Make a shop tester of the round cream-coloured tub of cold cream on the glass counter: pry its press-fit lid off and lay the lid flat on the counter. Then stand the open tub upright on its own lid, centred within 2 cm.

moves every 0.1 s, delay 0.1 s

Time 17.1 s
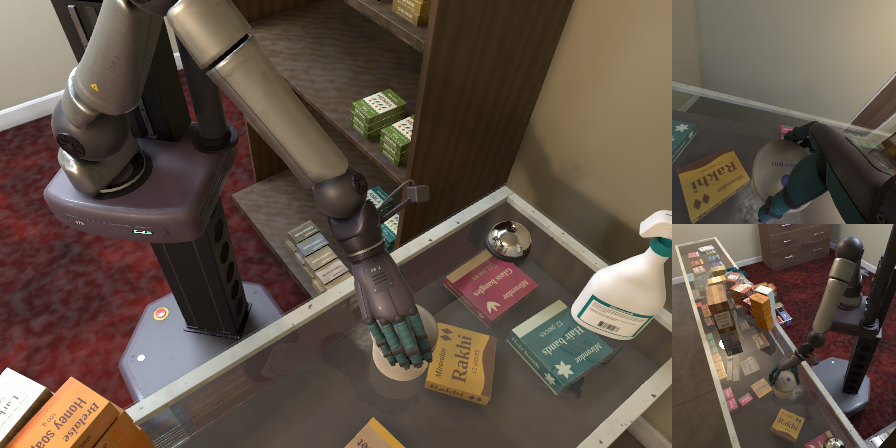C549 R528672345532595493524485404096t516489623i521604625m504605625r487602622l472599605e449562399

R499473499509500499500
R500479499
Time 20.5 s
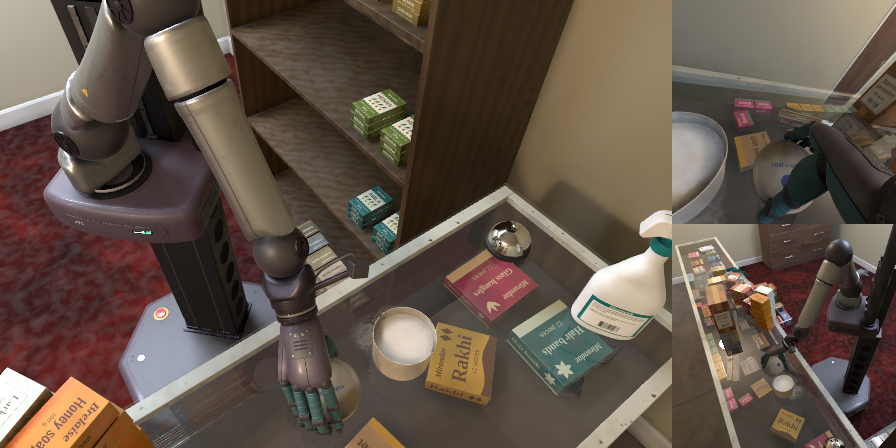C549 R499687327528596496502495400096t515486622i521605624m504608625r487605622l472600605e449564389

Rt500495497i500506497m500503498
Rt500499499i500503499l500504497
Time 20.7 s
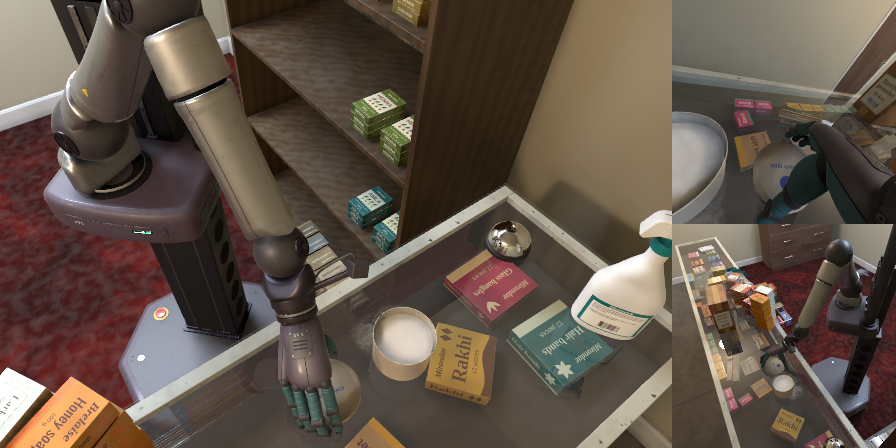C549 R499687327528596496502495400096t515483621i521608622m504611622r487609621l472603603e449564389

Rt500502501
Rt500502501
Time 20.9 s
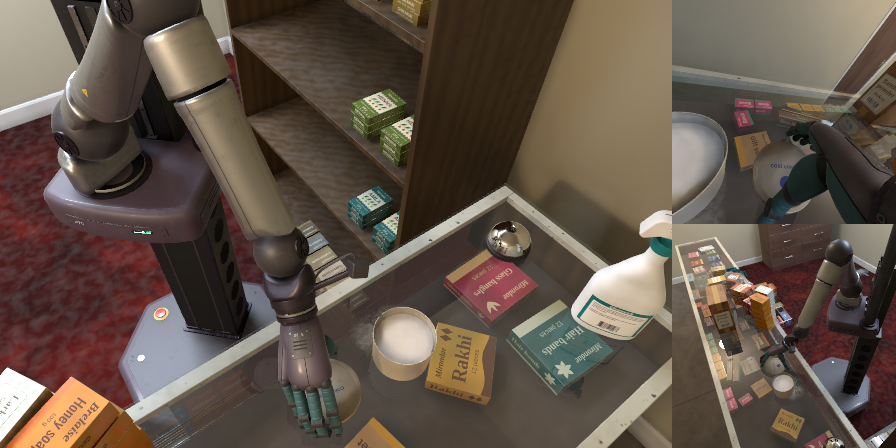C549 R499687327528596496502495400096t515481620i521612621m504612622r487612619l473603603e449564390

Ri500499500
hold
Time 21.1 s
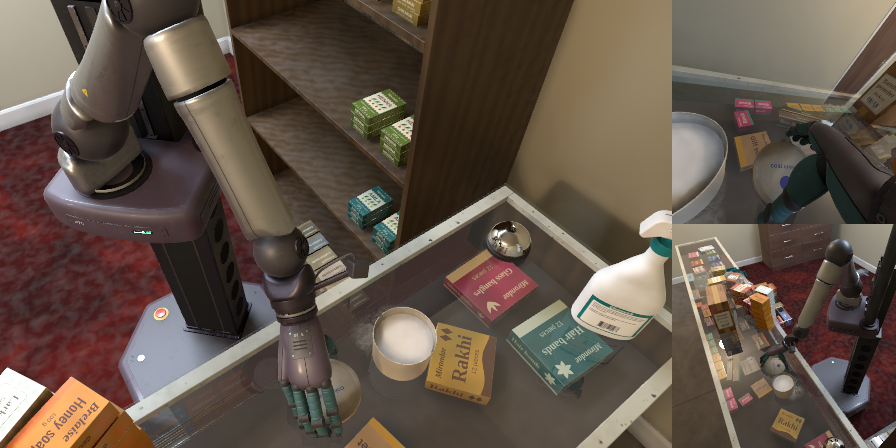C549 R499687327528596496502495400096t515483621i521611621m504612622r487612619l473604603e449564389

hold
hold
R499489500t498494496i500506496m500506496r500506496l500509494
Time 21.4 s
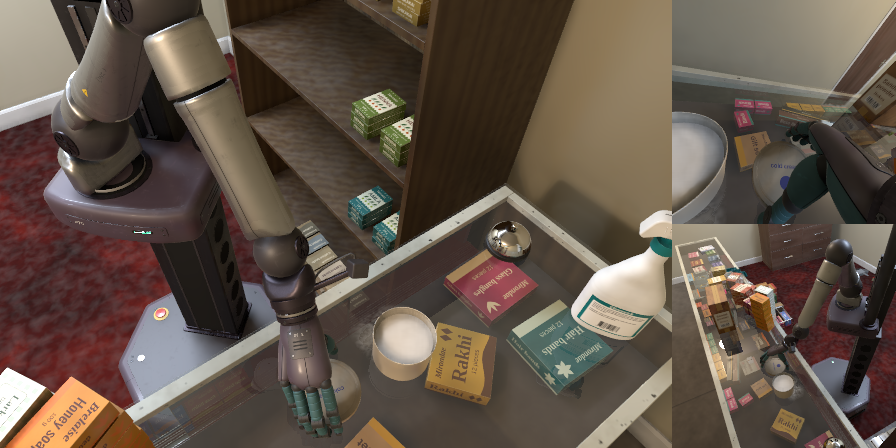C549 R499687327528596496502495400096t515482620i521611621m504612622r487612619l473604602e449564389

R499476500t497494496
R500458501t500495497
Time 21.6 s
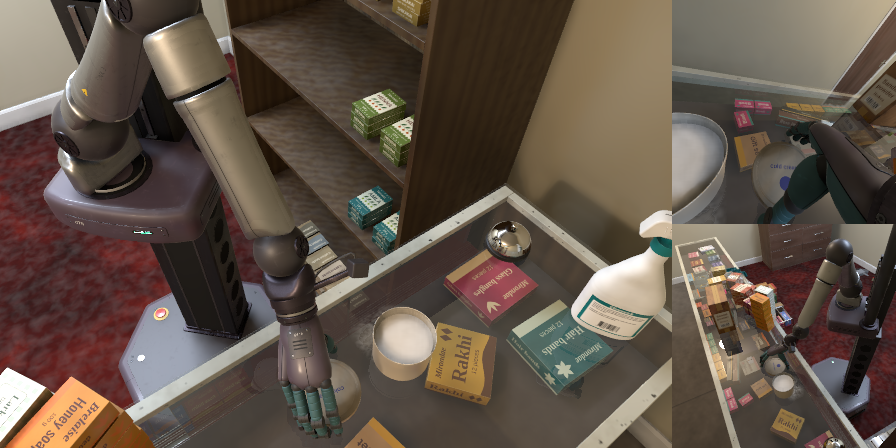C549 R499685327528596496502495400096t514479619i521614619m504615620r487615617l473608600e448564390

R502448503l499505496
R511445508500497499500
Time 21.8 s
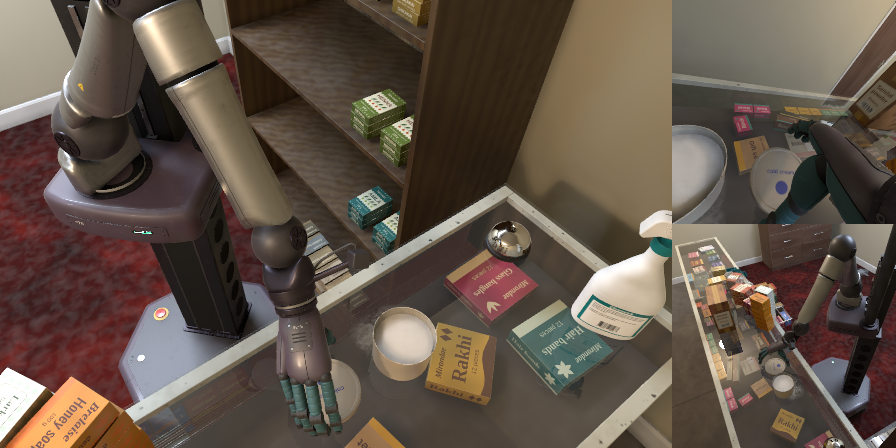C549 R499679327528596496502495400096t514477617i521616617m504617618r487618615l473612597e446561392

R521449513500493498500t501500500
R535464521500490498500
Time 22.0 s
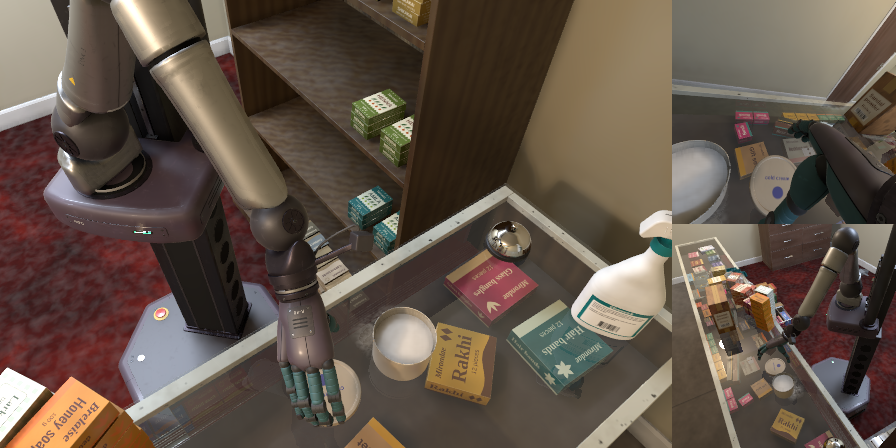C549 R501670328528596496503495400096t515476617i521617617m504618618r487618615l472615594e440557394

R545479526500489498500
R551493530500489498500e512505503
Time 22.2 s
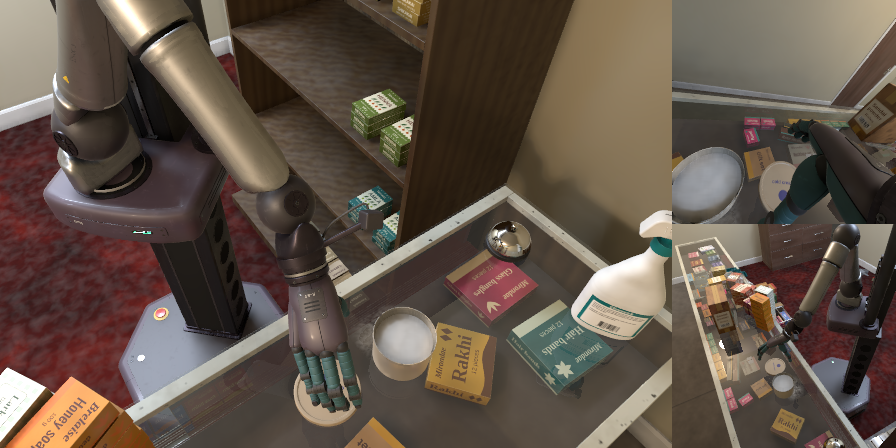C549 R506664331530596498509495400096t515477617i521617617m504618618r487618615l472615594e435554395

R553501530500489497500
R547504528500490497500
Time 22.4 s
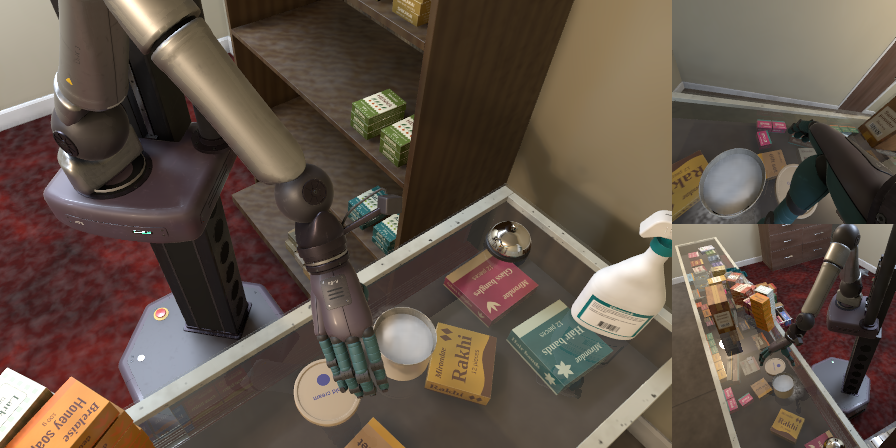C549 R515663336530595500514495401096t515477617i521617617m504618618r487618615l472615594e436555395

R539505523500492498500
R526504516500494498500
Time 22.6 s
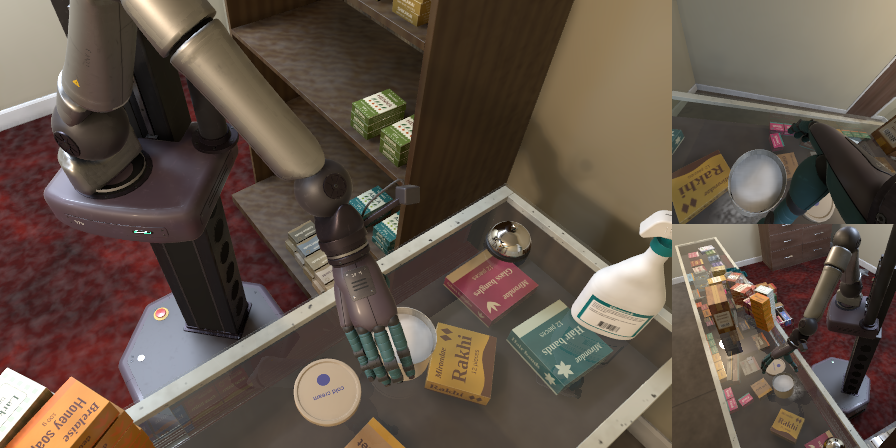C549 R521663339532595501519495402096t515477617i521617617m504618618r487618615l472615594e439557395

R516503510
hold
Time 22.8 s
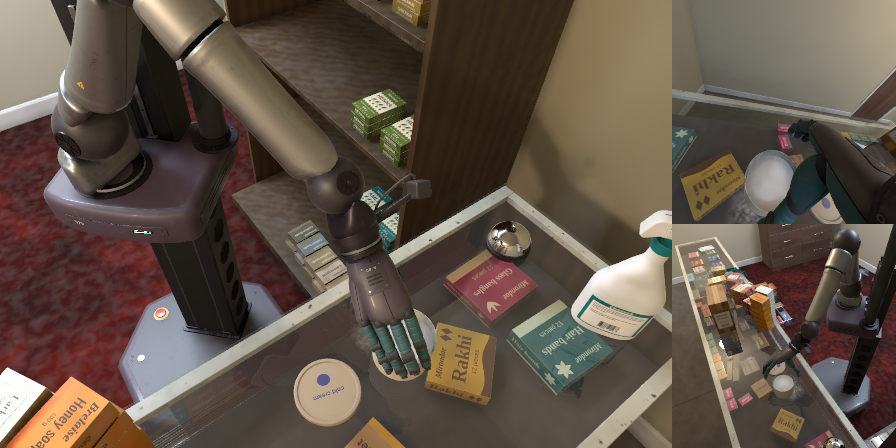C549 R527664343532595502523495403096t515477617i521617617m504618618r487618615l472615594e442558395

hold
hold
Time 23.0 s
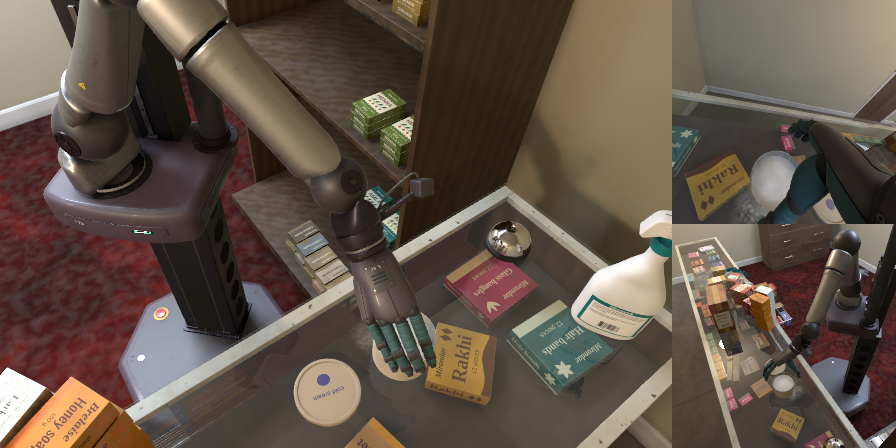C549 R528664343533594503523495403096t515477617i521617617m504618618r487618615l472615594e443558395

hold
hold
R499514500t500509505i500490507m500489507r500489507l500489508
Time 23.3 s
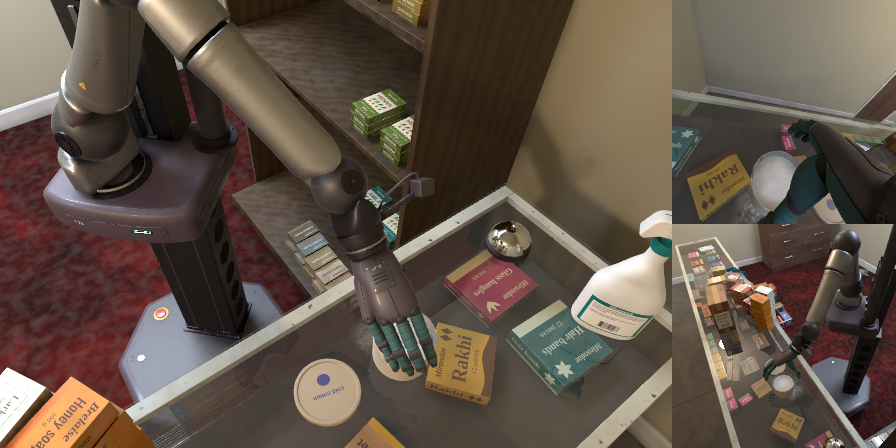C549 R528664343533594503524495403096t515477617i521617617m504618618r487618615l472615594e443558395

R499526500t500512506i500489507
R499533500i500486506m500488505r500488505l500490507
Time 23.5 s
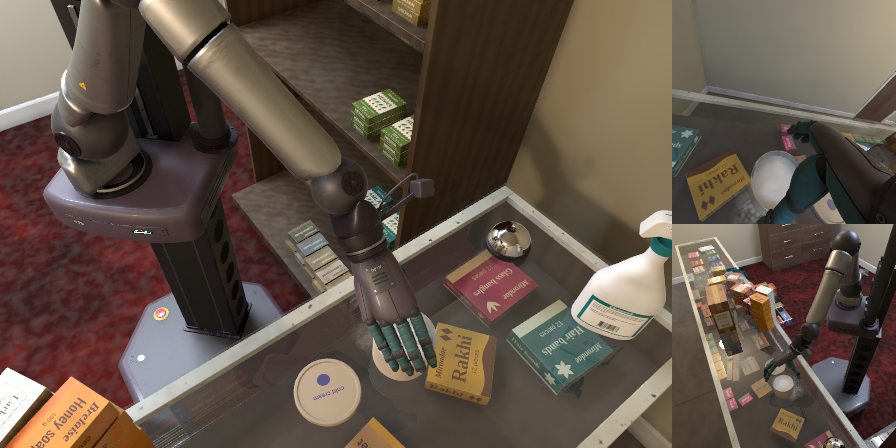C549 R528666343533594503523495403096t515481619i521613621m504612622r487613619l472609599e443559395

R500530500t500509504i500485503m500487502r500487501l500491505
R499520501t500508502m500489500r500487500l500493504
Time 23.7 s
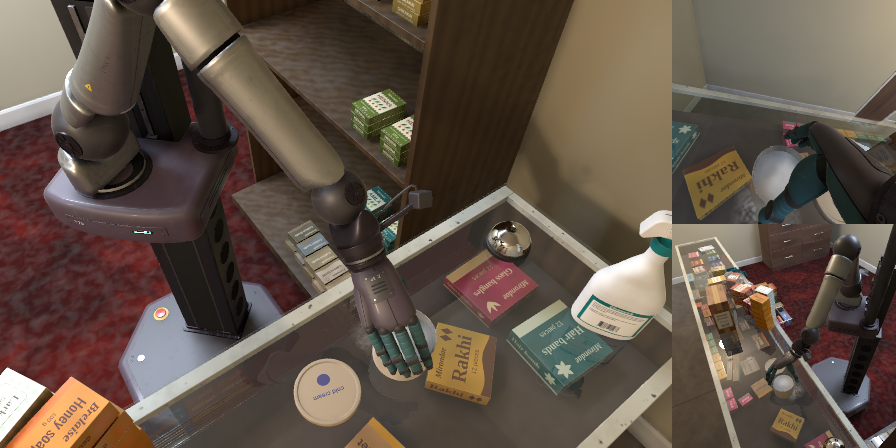C549 R528671343533594503524495403096t515488623i521603625m504605625r487605621l472604603e447561396

R499511501t500509501i500488500m500488500r500488500l500494503
Rt499500500i500499501m500500501r500496500l501496502
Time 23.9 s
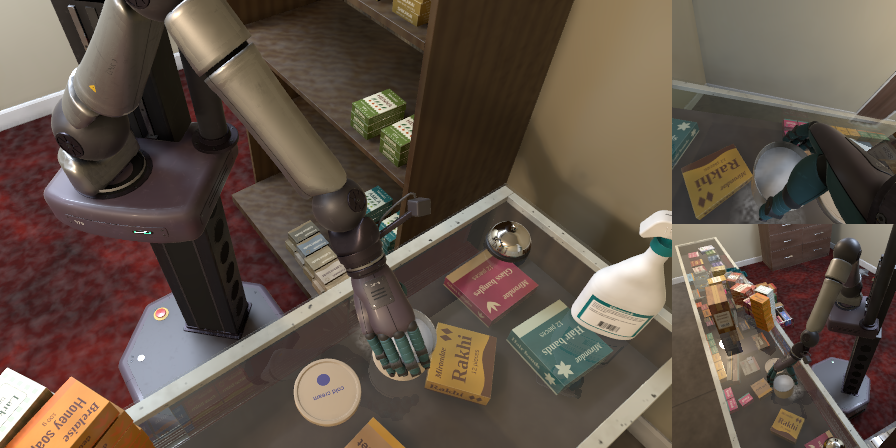C549 R528674343533594503524494403093t515490624i521597625m504599625r487596621l472598605e449563396

R499503501500500501500t499507502i500497501m500500501
Rt499515503i499494501m500499500
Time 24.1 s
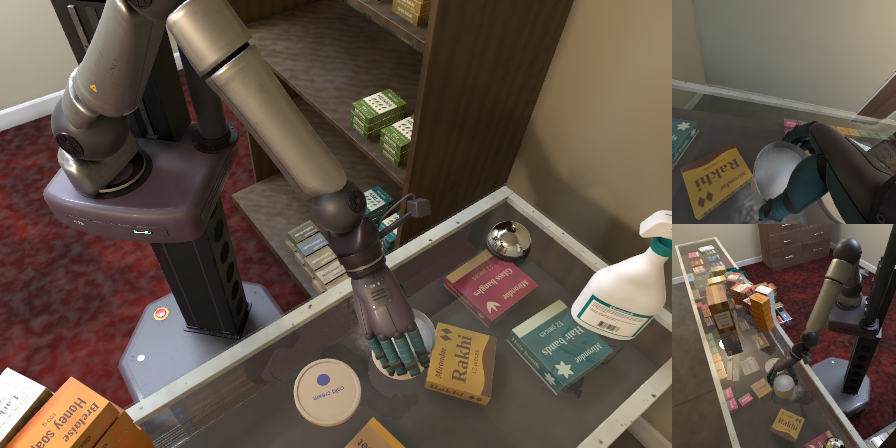C549 R528675343533594503524494403094t516489623i521597626m504599626r487594621l472596607e450563397

Rt499517503i499492501m500496500
Rt499519504i499488501m500492500r501497501l500497501
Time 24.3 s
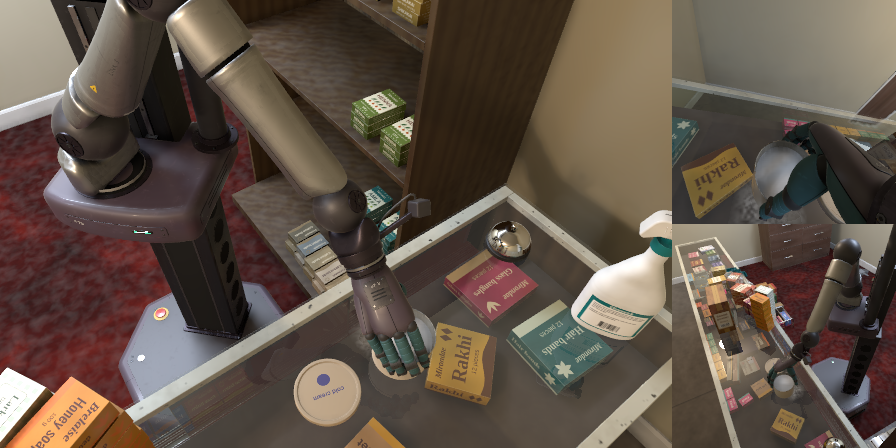C549 R528675343532595503524495403091t515492624i521597625m504599625r487595621l473595607e450563397

Ri500487501m500491500r501496501l500496502
hold
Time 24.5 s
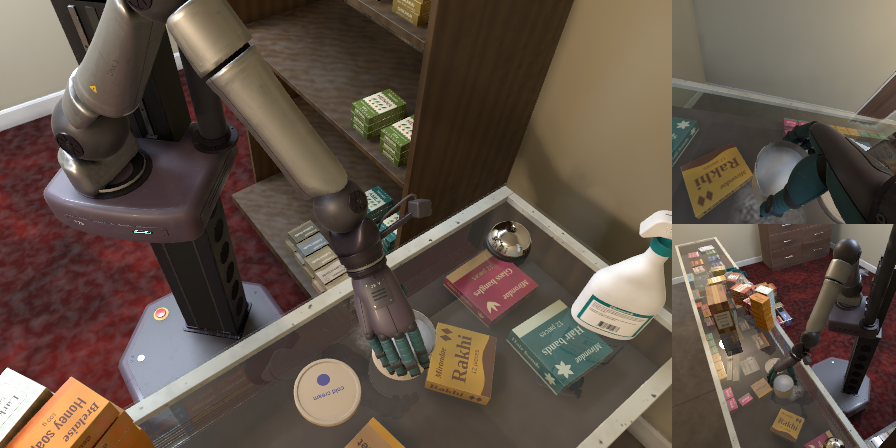C549 R528675343532595503524495403091t515492624i521596625m504599625r487595621l473593608e450563396

R499496501r500498500
R499490501m500493500
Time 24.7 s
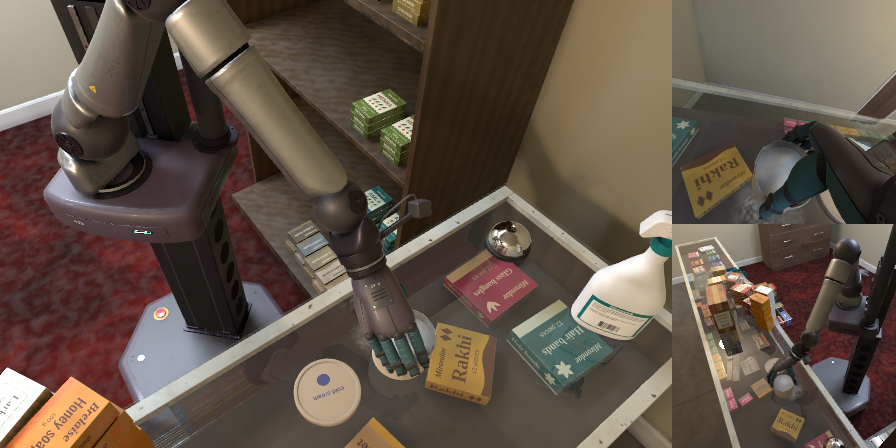C549 R528675343532595503524495403091t516491624i521595625m504598625r488595622l473590609e450563396

R499483501
R499478500
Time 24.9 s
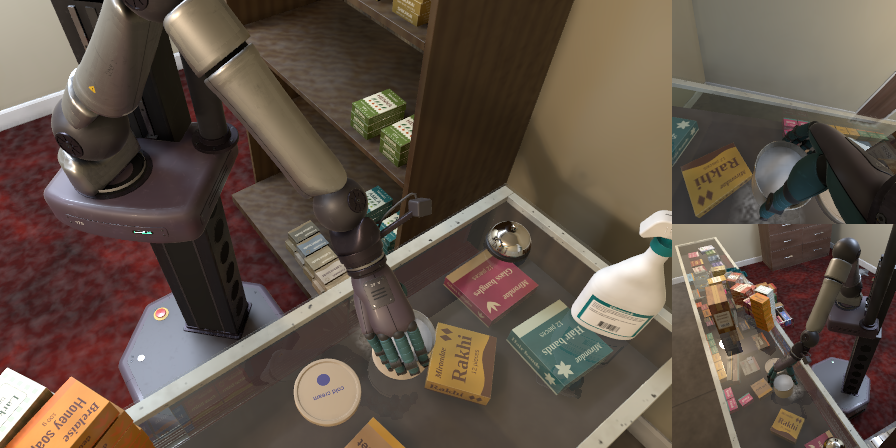C549 R528674343532595503524495403090t515492624i521595626m504598625r487595622l473590609e449563396

R499481500e488492501
R499488500i500493500m500494500r500497500
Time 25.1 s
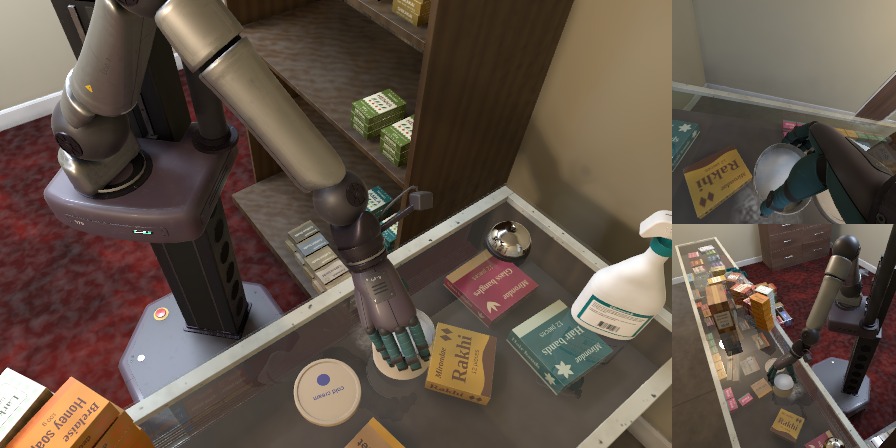C549 R528671343532595503524495403085t515494625i521592626m504596625r487594622l473590609e447561395

Rt501507500i500495500m500497500l499500500
Rt501505500i500496500m500497500r500498500l500499500
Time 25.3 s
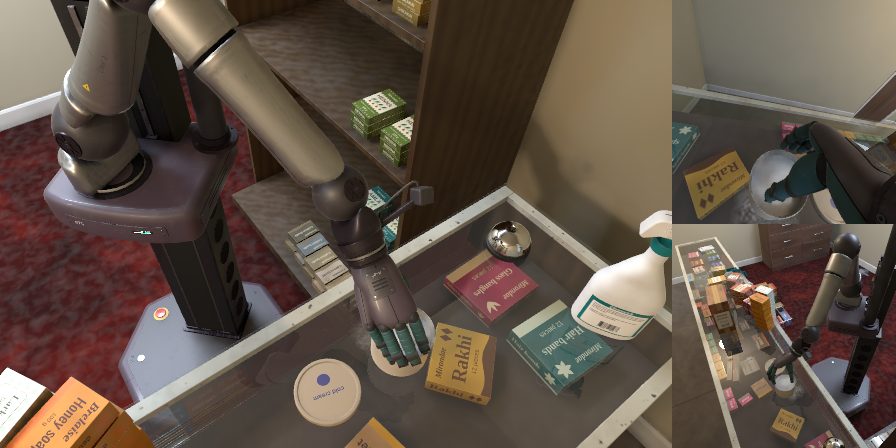C549 R528668343532595503524495403063t514509628i521584626m504591625r487592622l473590609e445560396

Rt500486497i500501499m500496500r500495500l500498500
Rt500493497m500495500r500495500
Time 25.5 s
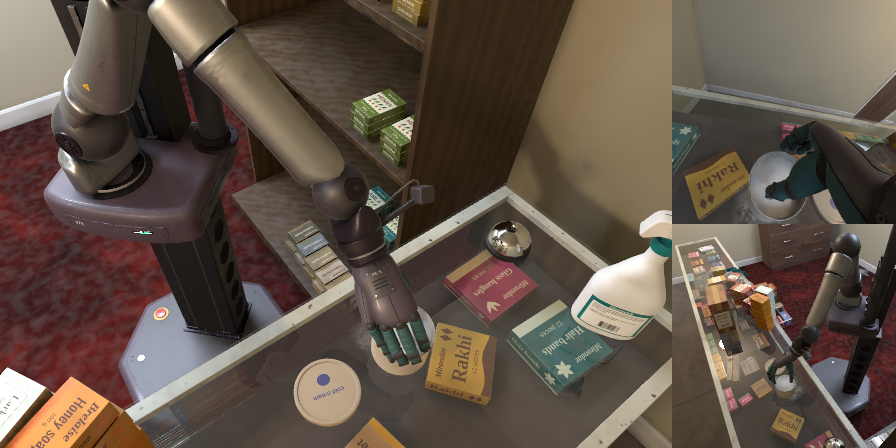C549 R528668343532595503524495403058t515512627i521582626m504589625r487591622l473587610e445560396

Rr500495500
Rt500504499i500501500
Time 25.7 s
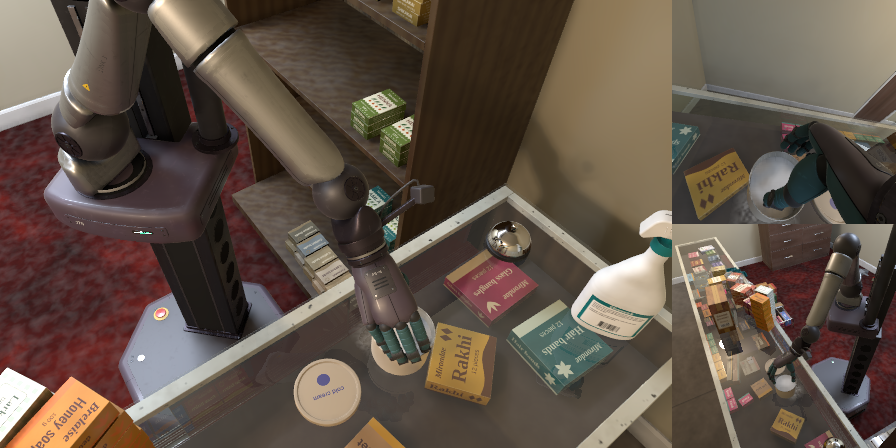C549 R528668343532595503524495403067t515503626i521584625m504587625r487588622l474584611e445560396

Rt500499500i500498500m500498500
Rt500504500i500495500m500498499l499503499
Rt500498500i500502500m500504500r500506500l498510497
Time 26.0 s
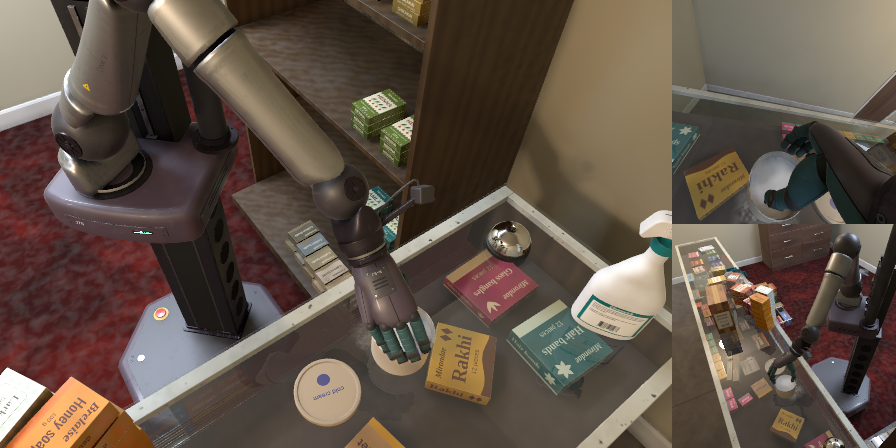C549 R528668343532595503524495403064t515506625i521585625m504585625r487586622l474584611e445560396

Rt500484498i500519498m500520498r500518498l498520492
Rt499475494i500532493m500527496r500522497l499525488
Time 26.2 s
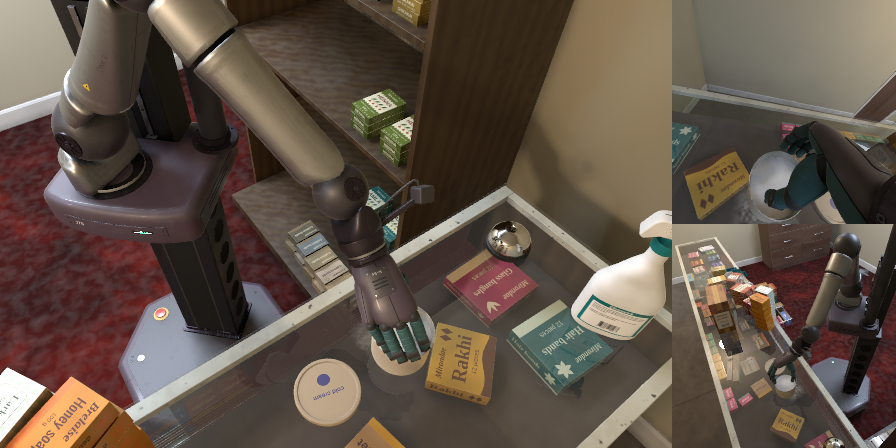C549 R528668343532595503524495403061t515507625i521582625m504584625r487587622l473585610e445560396

Rt498476492i500528492m500527493r500524494l500522487
Rt498485493m500516495r500516495
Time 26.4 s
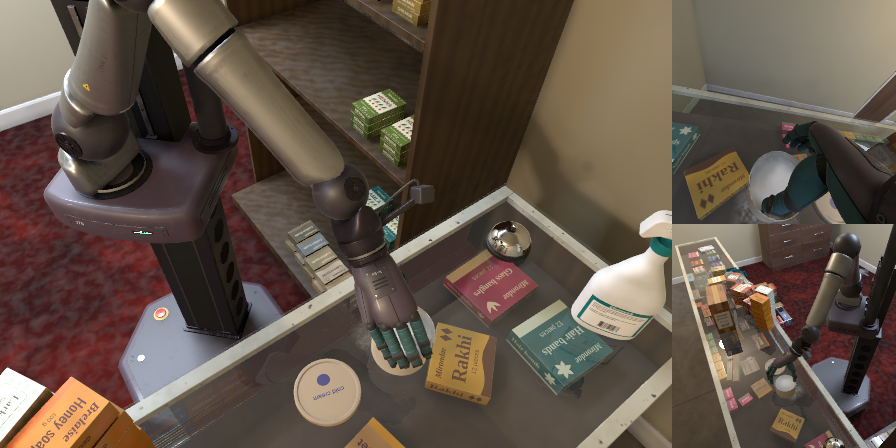C549 R528668343532595503524495403094t515492623i521601623m504601624r487602620l472601604e445560396

Rt501492496
hold
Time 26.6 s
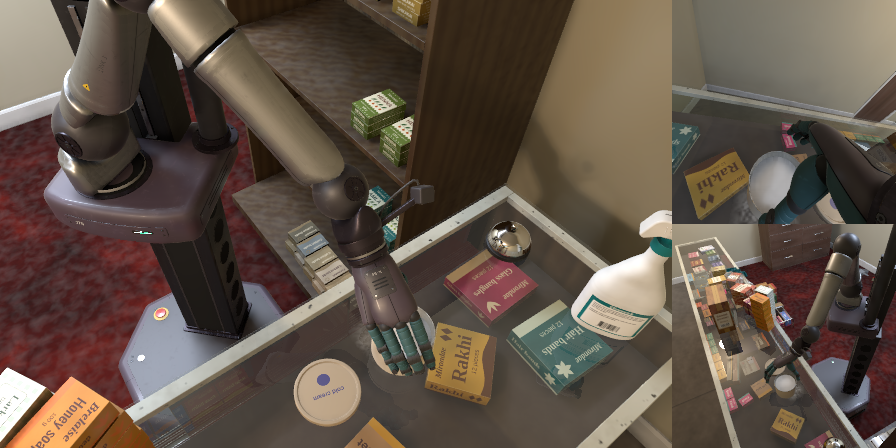C549 R528668343532595503524495403096t513480618i521615618m504615619r487615616l472612597e445560396

hold
R499506503
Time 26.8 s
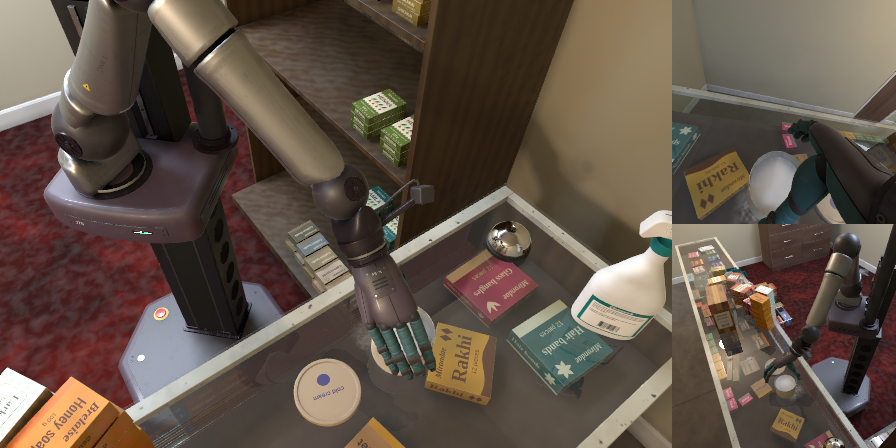C549 R528668343532595503524495403096t515477616i521616617m504617619r487617615l472613596e445560396

R498513506
R498520508500499500500
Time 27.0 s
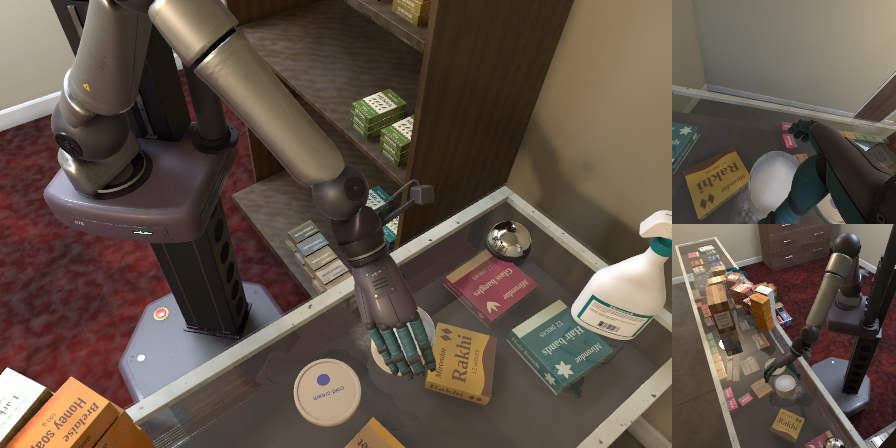C549 R528668344532595503524495403096t515476616i521617617m504617619r487617615l472613596e445560396

R498522507
R498519504
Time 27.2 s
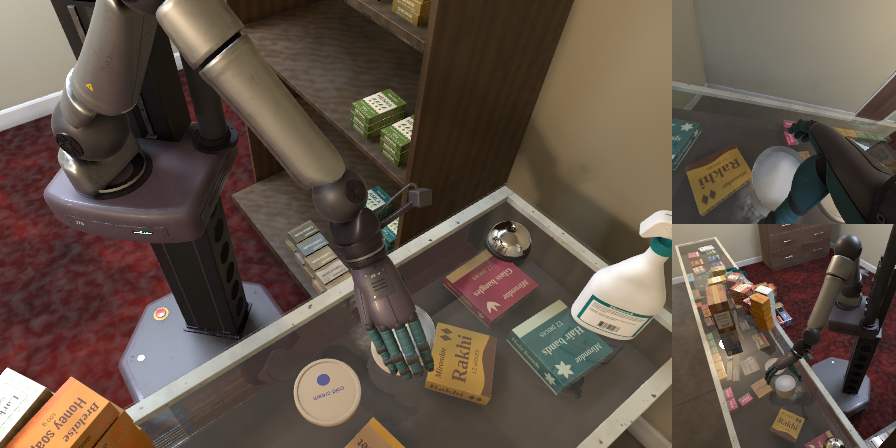C549 R528671345532595503524495403096t515476616i521617617m504617619r487617615l472613596e447561397

R498514503
hold
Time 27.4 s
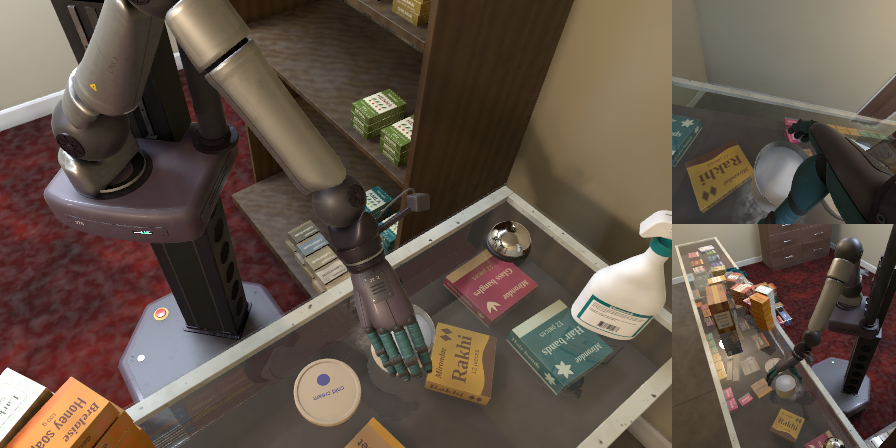C549 R528675345532595503524495403096t515476616i521617617m504617619r487617615l472613596e449562398

hold
R499502500
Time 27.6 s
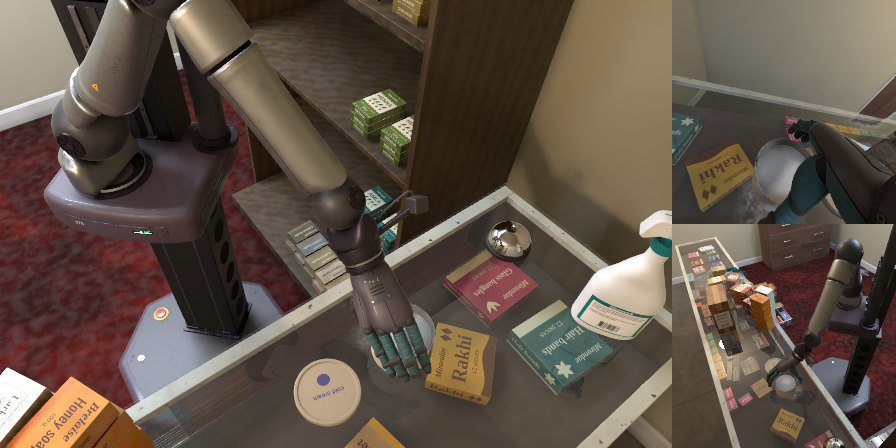C549 R528676346532595503524495403096t515476616i521617617m504617619r487617615l472613596e450563398

hold
hold
hold
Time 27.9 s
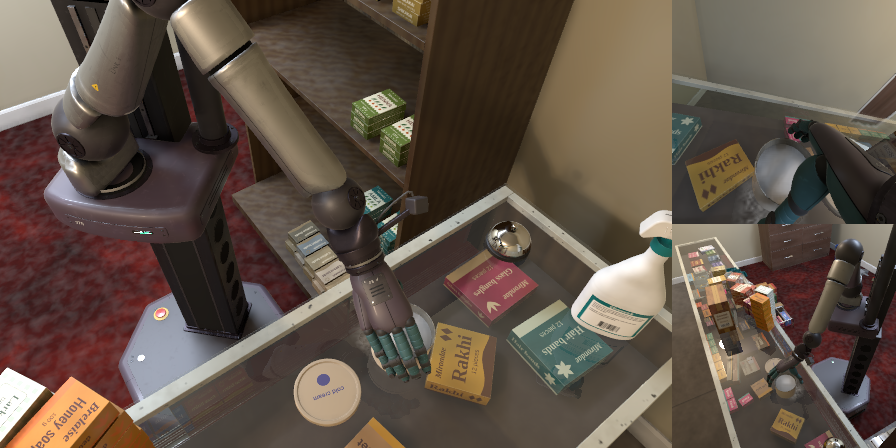C549 R528676346532595503524495403096t515476616i521617617m504617619r487617615l472613596e451563398

Rt500507505i500492506m500491506r500491506l499491507
Rt500512507i500490507m500488507r500488506l500489508
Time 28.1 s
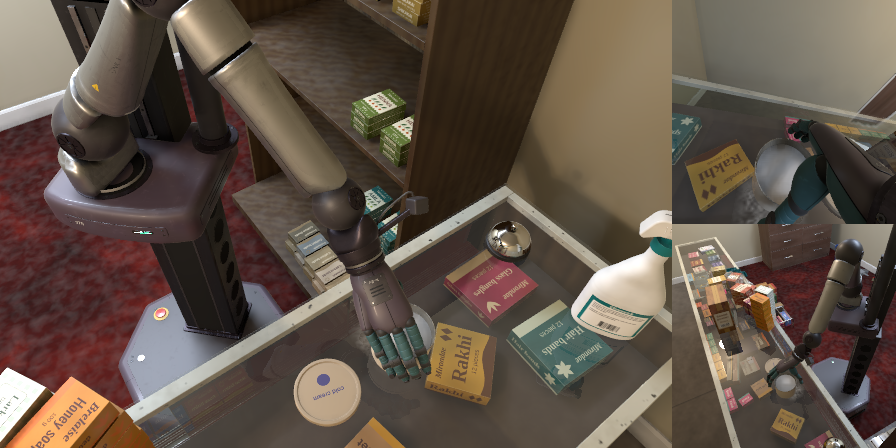C549 R528676346532595503524495403096t515476617i521616618m504617619r487617615l472613596e451563398

Ri500486507m500487505r500487505l500489507
Rt500513504i500485504m500487502r500488502l500490505
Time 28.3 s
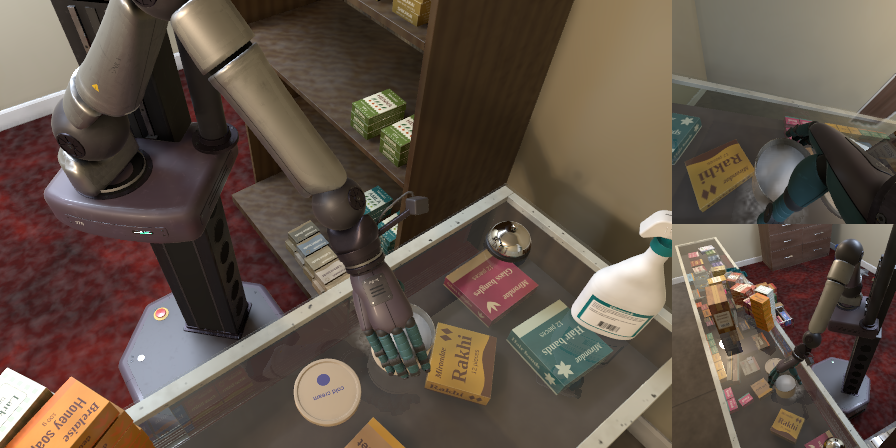C549 R528676346532595503524495403096t515484622i521609623m504608625r487608621l472604602e451563398

Rt500513502i500488502m500488500r500487500
Rt500499500i500497501m500488500r500488500l500497502
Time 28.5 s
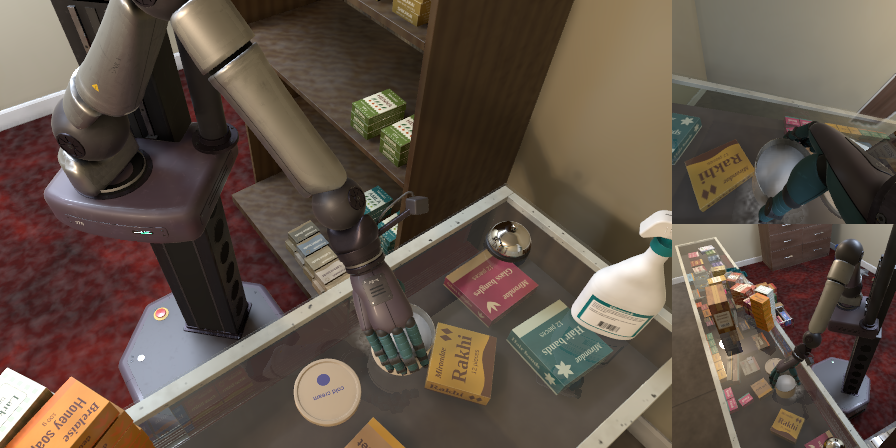C549 R528676346532595503524495403096t515490624i521601625m504601625r487600622l472598605e451563398

Rt500502501i500498501m500499500r500498500
Rt500515503i500493501m500499500
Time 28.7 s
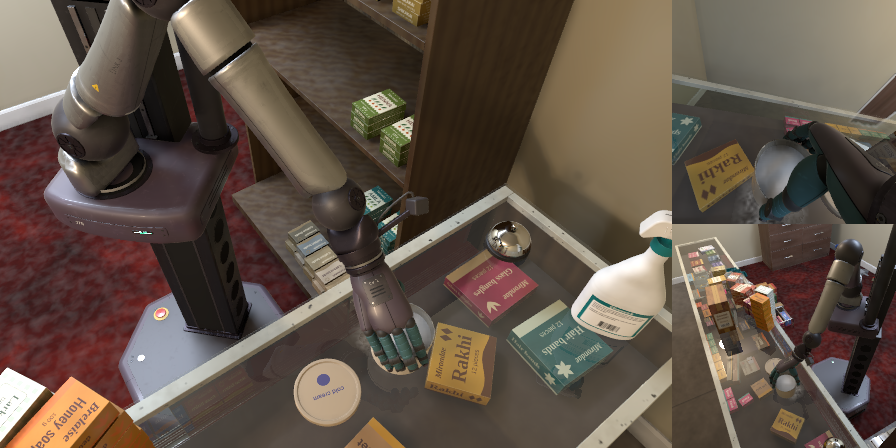C549 R528676345532595503524495403096t515487623i521600626m504597625r487595621l472597606e451563398

Rt500530505i499488502m500498501r500503500
Ri499488502m501495501r501498500
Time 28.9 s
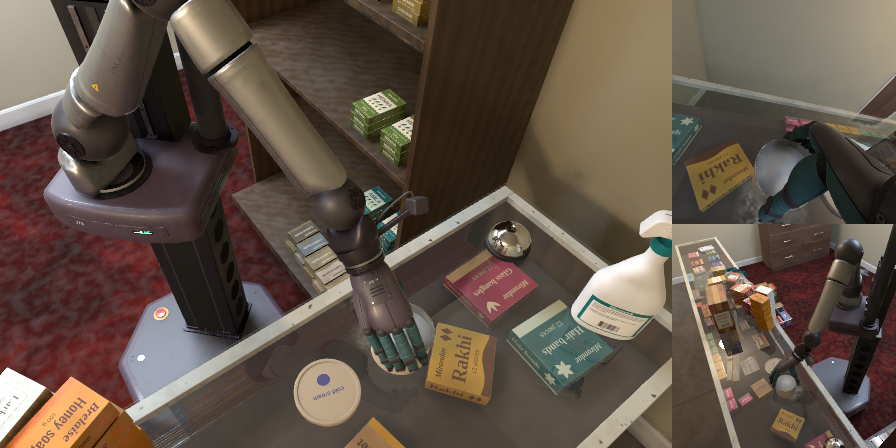C549 R528676346532595503524495403093t516491624i521599626m504600625r487597622l472597606e450563398

Rt499526503i499482501m501488500r501496501l500496502
Rt499522502i499480501m501487499r501494501
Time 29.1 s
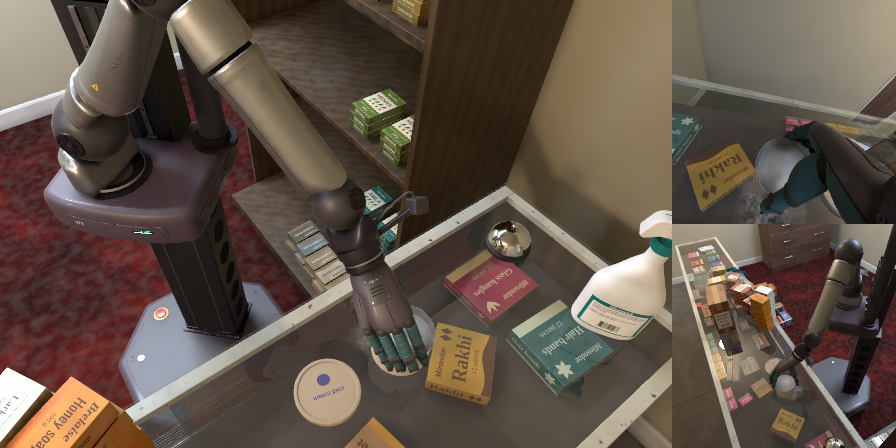C549 R528676346532595503524495403090t516496625i521600626m504601626r487598621l472597606e450563398

hold
Rt499523502i499484501m500489500r500496500
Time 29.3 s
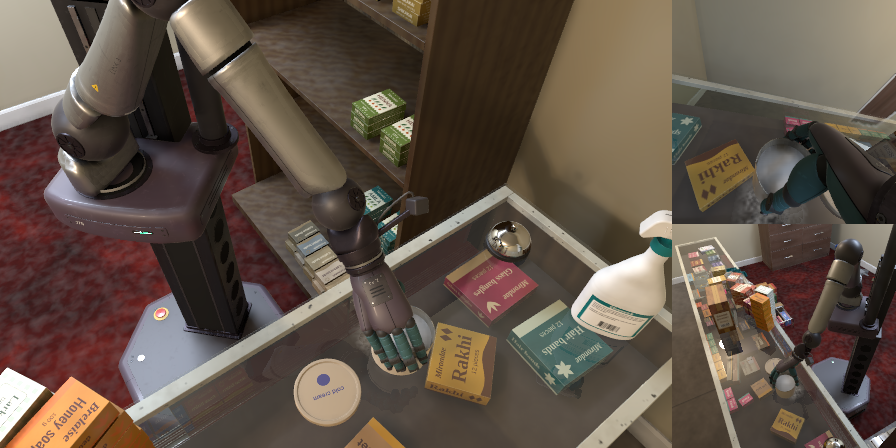C549 R528676345532595503524495403087t515495625i521596625m504598625r488596622l472593608e450563398

R499500501500500499500i499487502
hold
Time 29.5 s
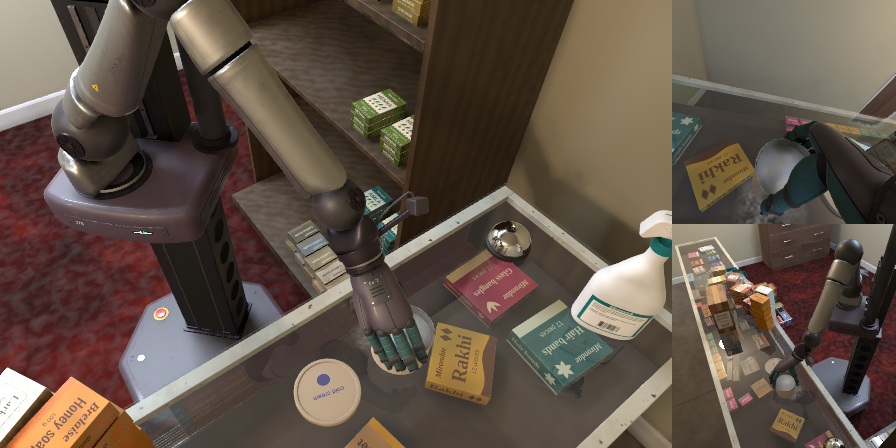C549 R528676346532595503524495403086t515495625i521595625m504598625r488595622l472593608e450563398

hold
hold
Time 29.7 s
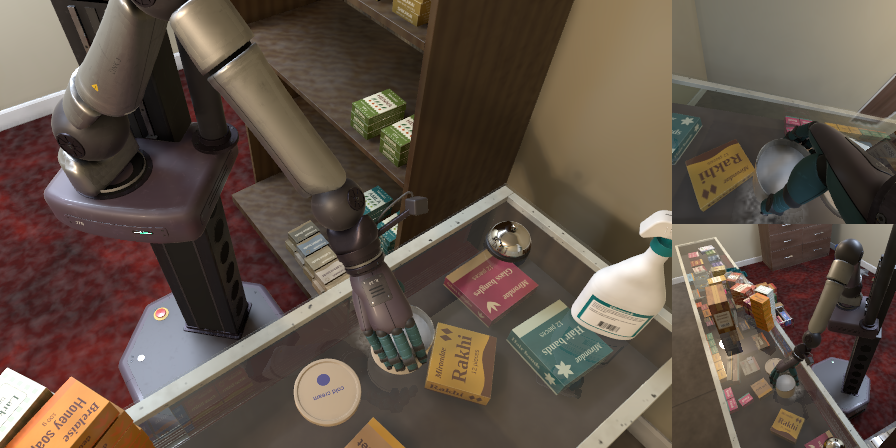C549 R528676346532595503524495403087t515496625i521596626m504598625r487596622l472593608e450563398

Ri500485501r500496500
R499498500
R499493500
